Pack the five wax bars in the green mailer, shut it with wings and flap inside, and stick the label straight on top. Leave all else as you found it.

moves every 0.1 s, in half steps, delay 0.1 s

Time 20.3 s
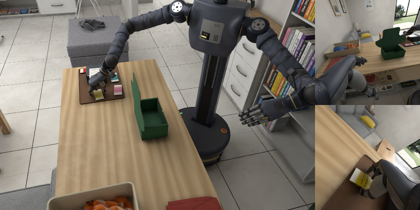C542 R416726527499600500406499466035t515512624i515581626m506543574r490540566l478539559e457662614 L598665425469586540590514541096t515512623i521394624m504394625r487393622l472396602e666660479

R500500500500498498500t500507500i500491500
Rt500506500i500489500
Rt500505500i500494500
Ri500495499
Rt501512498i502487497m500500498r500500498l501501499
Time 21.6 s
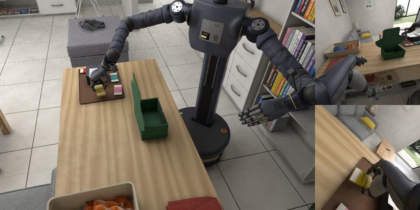C542 R422716527500600500406500466025t515517624i516572626m506543567r491540560l479539554e456659616 L598665425469586540590514541096t515512623i521394624m504394625r487393622l472396602e666660479

R607478497502506498500
R607478495500506498500
R607478497500506500500t502523495m500501498r499501498l500501499e500510474
R609478497502506500500
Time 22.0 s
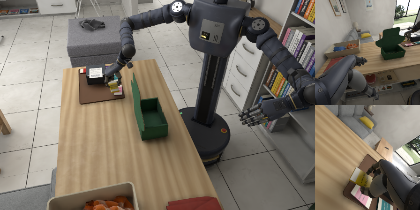C542 R444709527500600500405500470025t515518624i516573626m506543565r491541557l479540552e456660615 L598665425469586540590514541096t515512623i521394624m504394625r487393622l472396602e666660479

R609478495502506498500
R607480491500504498500
R602480476
R598480460502502498500e520528401
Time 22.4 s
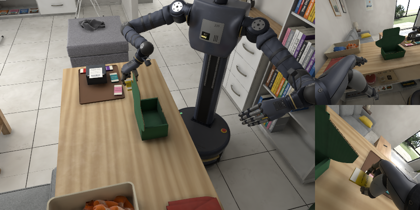C542 R464705526500600500403500474026t515518624i516573626m506544563r490542556l478541551e458665606 L598665425469586540590514541096t515512623i521394624m504394625r487393622l472396602e666660479

R585484437t503524494m500501500r500501500l500500499e516496385
R567488415e512466381
R548490404500498500500e515452387
R536494399e521446397
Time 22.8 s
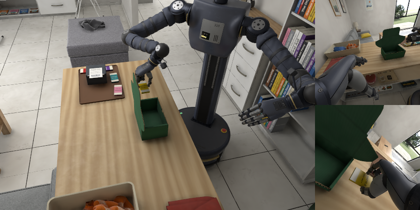C542 R484701516500600500403500475026t515518624i516573626m506545563r490542556l478541551e461665583 L598665425469586539590514541096t515512623i521394624m504394625r487393622l472396602e666660479

R527496396500500500500e526440404
R519496395e536442409
R517496393498502500500e545462417
R517496397e552482426
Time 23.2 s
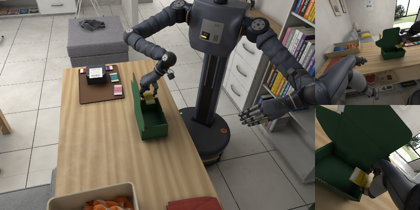C542 R492700490500600501403500475026t516518624i516573626m506545563r490543556l478541551e468652561 L598665425469586539590514541096t515512623i521394624m504394625r487393622l472396602e666660479

R515498413e551492438
R511498435
R505500466
R501500490498500500500
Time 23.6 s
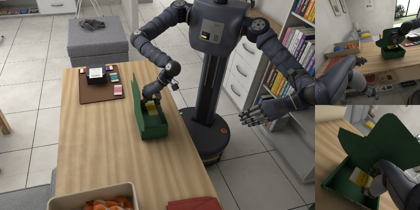C542 R495700471500600501403500476026t516518624i516573626m506545563r490543556l478541551e479649547 L598665425469586540590514541096t515512623i521394624m504394625r487393622l472396602e666660479

hold
hold
R500520502
R500544500
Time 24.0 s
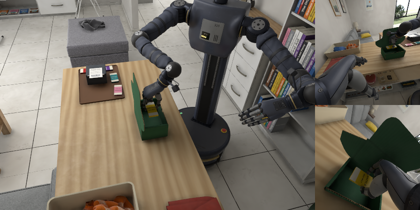C542 R495699470500600500403500476026t516518624i516573626m506545563r490543556l478541551e479649546 L598665425469586540590514541096t515512623i521394624m504394625r487393622l472396602e666660479

R500568500500502500500
R500584500
R500588502e514536501
R500578502
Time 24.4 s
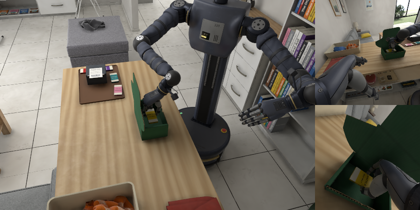C542 R495711470500600500403500476026t516518624i516573626m506545563r490543556l478541551e482657546 L598665425469586540590514541096t515512623i521394624m504394625r487393622l472396602e666660479

R500552500
R500528500
R500510500
hold
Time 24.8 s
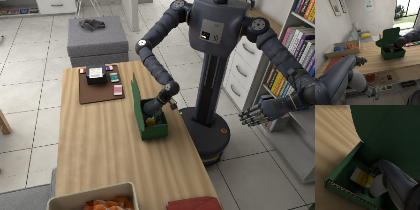C542 R495726470500600500403500476026t516518624i516573626m506545563r490543556l478541551e484662547 L598665425469586540590514541096t515512623i521394624m504394625r487393622l472396602e666660479

hold
R500500500500500498500t501518497i501482496
Rt500506499i500494499
Rt500499500i500501500
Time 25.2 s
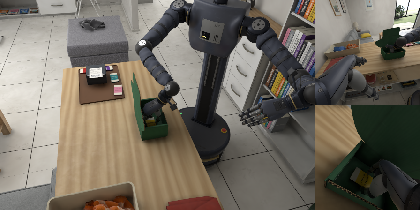C542 R495726470500600500403500476026t516518624i516573626m506545563r490543556l478541551e484662547 L598665425469586540590514541096t515512623i521394624m504394625r487393622l472396602e666660479

Rt500498500i501502500
Rt500497500i501503500
Rt500496500i500504500
Rt500491500i500510500m500499505r500499502l500499503
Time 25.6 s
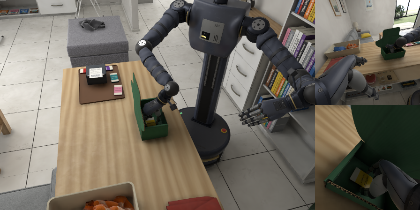C542 R495726470501600500403501476031t516515624i516576626m506545563r490543556l478541551e484662547 L598665425469586540590514541096t515512623i521394624m504394625r487393622l472396602e666660479

Rt499494500m500500506r500498506
Ri499505500m500500506r500498506l501498506
Rm500500505r500500502l501499503
R500496502m500499505r500500502
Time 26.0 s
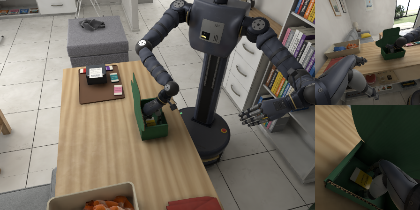C542 R495726470501600500403501476042t515508624i516585626m506545569r490541561l478540554e484662547 L598665425469586540590514541096t515512623i521394624m504394625r487393622l472396602e666660479

R500480502r500499503l500500502
R500456500
R500426500r500500502
R500404504i500500499r500500502l501500502e480452498
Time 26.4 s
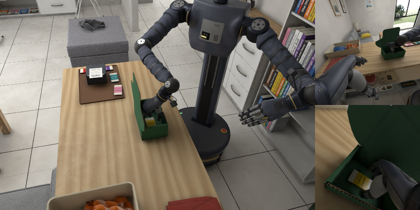C542 R495719470501600500403500476042t515508624i515585626m506544574r490540565l478539558e483660547 L598665425469586540590514541096t515512623i521394624m504394625r487393622l472396602e666660479

R497400516498502500500e471450508
R495410536496502500500r500500501e464460521
R490444569494502500500e448482550
R488476595490504497500e438502575
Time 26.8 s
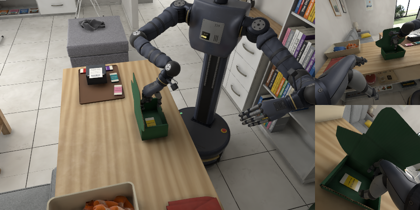C542 R495701473500600498403500477042t515508624i515585625m506544574r490540566l479539559e477651549 L598665425469586540590514541096t515512623i521394624m504394625r487393622l472396602e666660479

R485502609488504497500e441512585
R483514611488504497500
R481528607490504497500
R476538600490504497500
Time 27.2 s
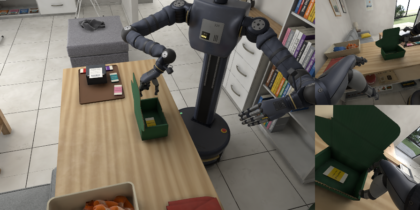C542 R492699495502599489402499480042t515508624i515585625m506544574r490540566l479539559e464652567 L598665425469586540590514541096t515512623i521394624m504394625r487393622l472396602e666660479

R460542593490504497500
R445540588490504497500
R429534576488504497500e476484622
R418528568488506497500e482472623
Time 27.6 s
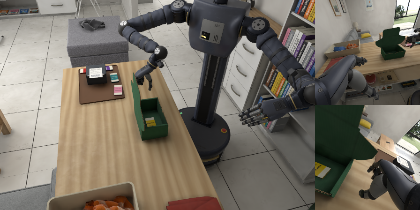C542 R481708517503598480401500483042t515508624i515585625m506544574r490540566l479539559e456655592 L598665425469586540590514541096t515512623i521394624m504394625r487393622l472396602e666660479

R413522561488506497500e492470622
R411522559488504497500e503468615
R409522559486504499500e510462603
R411522559486504499500e515462592
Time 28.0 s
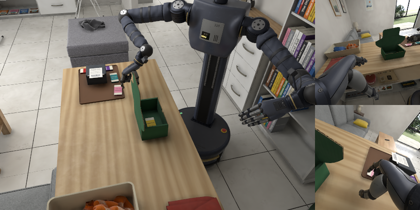C542 R462713530505595470401500486042t515508624i515585625m506544574r490540566l479539559e454649618 L598665425469586540590514541096t515512623i521394624m504394625r487393622l472396602e666660479

R423518552488504499500e516470574
R438516541492502499500
R464508521496502500500
hold
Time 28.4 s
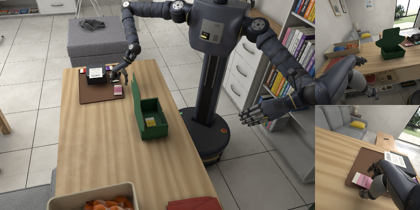C542 R446717540505593463401500489042t515508624i515585625m506544574r490540566l479539560e457642634 L598665426469586540590514541096t515512623i521394624m504394625r487393622l472396602e666660479

hold
R500500500500500500500
hold
R500500502
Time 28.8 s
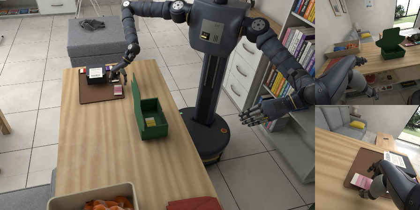C542 R446717540505593463401501489042t515508624i515585625m506544574r490540566l479539560e457642635 L598665425469586540590514541096t515512623i521394624m504394625r487393622l472396602e666660479

R500504500t500504500i500495500
R498524500r500500499
R496542498t501511500i501488500m500500498r500500498l500500498
R492540497t500502500i500497500m500500501r500501500l500499500
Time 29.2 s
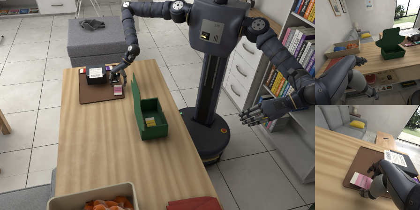C542 R445719540505593463401501489037t515511624i515582625m506544574r490540566l479539559e457642634 L598665425469586540590514541096t515512623i521394624m504394625r487393622l472396602e666660479

R490528499t501509499i501492499m500500499r500501499l500500499
R488516499t500497500i500505500m500500501r500500501l500500501
R488510499
R490506499500500502500
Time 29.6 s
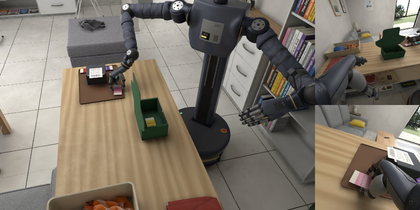C542 R443726540505593463401501489033t516513624i515577625m506544573r490540566l479539559e456645632 L598665426469586539590514541096t515512623i521394624m504394625r487393622l472396602e666660479

R494506500
Rt499502500
Rt499503500
Rt499502500i500496500
R500506500i500493500
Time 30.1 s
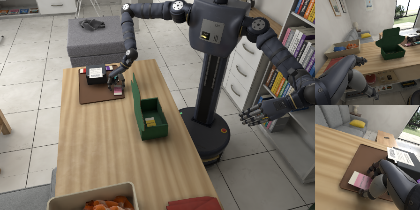C542 R442726540505593462401501489038t516509624i515581625m506544574r490540566l479539559e456645632 L598665426469586539590514541096t515512623i521394624m504394625r487393622l472396602e666660479

R500508500502500502500t499508500r500500499
Rt500516499i501489499m500500497r500500497l501501498
Rt500524497i502483497l501500497
Rt500524496i502485496m500500497r500500497l501500497
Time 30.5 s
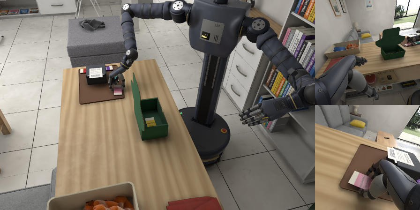C542 R443726540505593463401500488034t516510624i515574625m506544574r490540566l479539559e456645632 L598665426469586539590514541096t515512623i521394624m504394625r487393622l472396602e666660479

Rt501528495i502483495m500500497r500500497l500500498
R494506500m500500497r500500497l500500498
R494492500t501528495m500500497r500500497l500500498
R494472498m500500497r500500497l501501498
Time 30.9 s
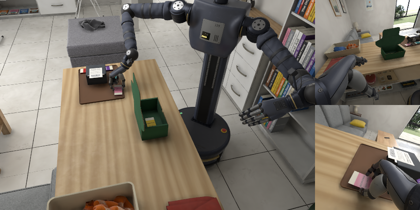C542 R443726540505593463401501488028t516513624i516568624m506544569r490540561l479539555e456645632 L598665426468586539590514541096t515512623i521394624m504394625r487393622l472396602e666660479

R499440492m500500497l501501498
R511420487m500500497r500501498l500501498
R522410472t502513498i500492499m500500497r500501498
R532408458t502511498i500494499m500501498l500501498
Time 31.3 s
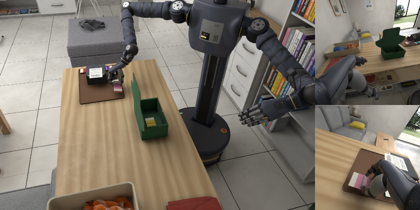C542 R443715538504593463401500489020t515520624i517566624m506544565r491540558l479540553e457642634 L598665425469586540590514541096t515512623i521394624m504394625r487393622l472396602e666660479

R534410451t501512498i500492498r499501499l500501499
R534410451i501492498
R536410451t501509499i501495499r499501499e486494447
R538412451t501506499i500498500r500502500e485488439
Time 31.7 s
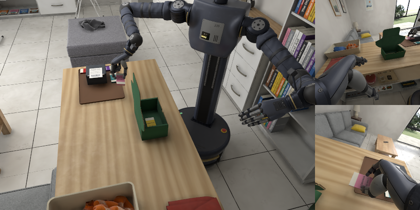C542 R451695528504593463401500489021t515520624i516567625m506545563r490541557l478542551e455642627 L598665425469586540590514541096t515512623i521394624m504394625r487393622l472396602e666660479

R544416451500498500500t501505499i500499500m500500502r500501501l500500501
R554422452500494500500t501504500m500500503r500500502l500499502
R566432453500490500500m500499503r500499502
R576442454500490500500m500499503r500499502l501499502
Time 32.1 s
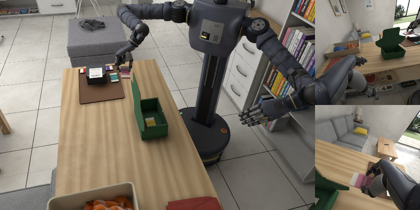C542 R459678519504593463401500488021t515521624i516569625m506545564r490542557l478542552e452639613 L598665425469586539590514541096t515512623i521394624m504394625r487393622l472396602e666660479

R582458451500490500500t500505499i500496499
R585478445e508492398
R577508438500500500500
R566538433500504500500
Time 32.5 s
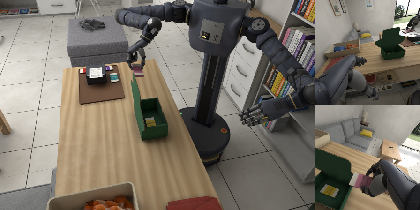C542 R478667507507593464402499480020t515521625i515569625m506544567r490541560l479540554e452638593 L598665426469586539590514541096t515512623i521394624m504394625r487393622l472396602e666660479

R548558428500504500500
R532568426
R520574427500498500500e529528442
R514576427498494500500
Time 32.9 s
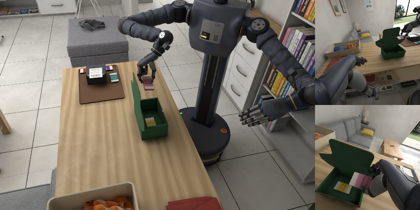C542 R490678491506593464402499483020t514521625i515569625m506544568r490541560l479540554e459644573 L598665425469586540590514541096t515512623i521394624m504394625r487393622l472396602e666660479

R512576427498494500500t501506499i500494499
R512574429498494500500t501507499m500500499
R509560441498494500500t501508499i501493499r500501499l500500499
R505542458m500501498l500501499
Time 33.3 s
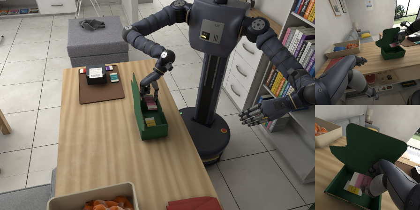C542 R493695475507593464402499479020t515521625i515569625m506544567r490541560l479540554e466651562 L598665425469586539590514541096t515512623i521394624m504394625r487393622l472396602e666660479

R502522480t501507499i501494499
R498506496t501506499i500495499
Rt501505499i500497499m500500501r500500501l500499501
Rt501504499m500499503r500499502
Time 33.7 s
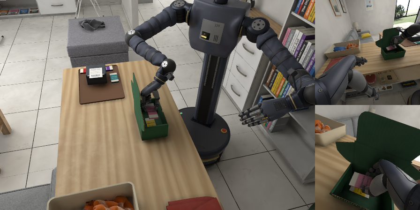C542 R494701469508593464403499477021t515521625i515569625m506545565r490542559l478541553e469654559 L598665425469586540590514541096t515512623i521394624m504394625r487393622l472396602e666660479

Rt501503500i501498500m500499503r500499502l501499502
Rt501505499i501495499r500499502
R500510502r500500501e500500500
R502528502500498500500i500495499e502506500
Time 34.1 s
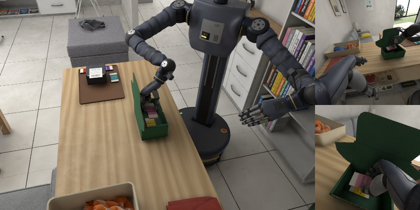C542 R494701469508593464403499477021t515521625i515570625m506544568r490541561l479540555e469654559 L598665425469586540590514541096t515512623i521394624m504394625r487393622l472396602e666660479

R502546504i500496500r500500499e504518502
R504560504e506526504
R504562504t500506499m500500499l500500499
R504556504t500505499
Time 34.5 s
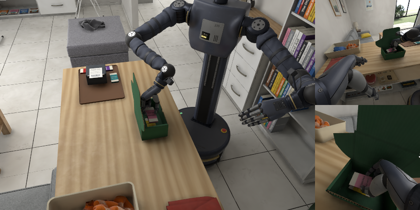C542 R494710470508593464403499476021t515521624i515570626m507544568r490541561l479540555e470658560 L598665425469586540590514541096t515512623i521394624m504394625r487393622l472396602e666660479

R502544502500500498500
R500530502
R500518502m500500501
Rt501504500i500496499l500500501
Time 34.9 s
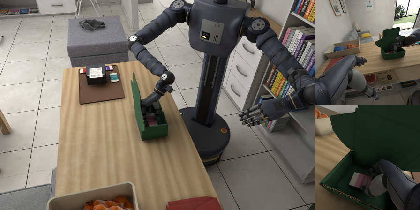C542 R495720471509593464403500476021t514521624i515570626m507543568r490541560l479540555e471663561 L598665425469586540590514541096t515512623i521394624m504394625r487393622l472396602e666660479

Rt501503500i500497499r500500501
Rm500500502
Ri500498500r500500502l501500501
R500500500t500502500i500499500m500500501r500500501l500500501
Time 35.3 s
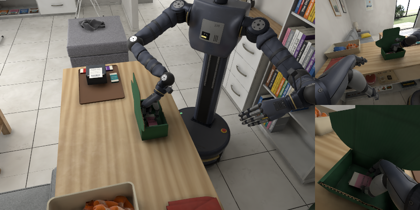C542 R495721471509593464403500476021t515521625i515569625m507543569r490541561l478540555e472663561 L598665425469586540590514541096t515512623i521394624m504394625r487393622l472396602e666660479

Rt499500500i500499500m500500499r500500499l500500499
Rt500498500i500501500l500500499
Rt500497500i500503500
Rt500491500i500510500m500500502r500500502l500500502
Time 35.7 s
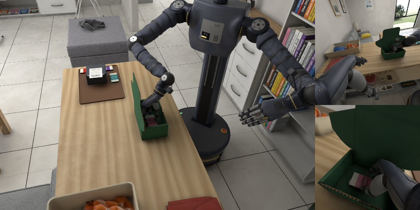C542 R495721471509593464403500476021t514520625i515570625m507543569r490541561l478540555e472663561 L598665425469586540590514541096t515512623i521394624m504394625r487393622l472396602e666660479

Rt500488500i500514500l501499502
Rt500491500m500500504r500499503l501499502
Rr500500502l500500502
Rm500500503r500500502l500500502
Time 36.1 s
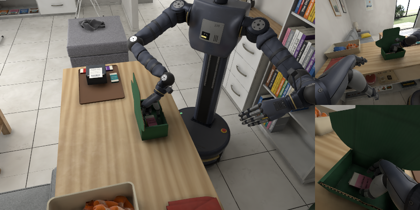C542 R495721471509593464403500476037t514511625i515582626m507543571r490541563l479539557e472663561 L598665425469586540590514541096t515512623i521394624m504394625r487393622l472396602e666660479

Rr500500502
R500486500
R500462500
R500434500e488464495
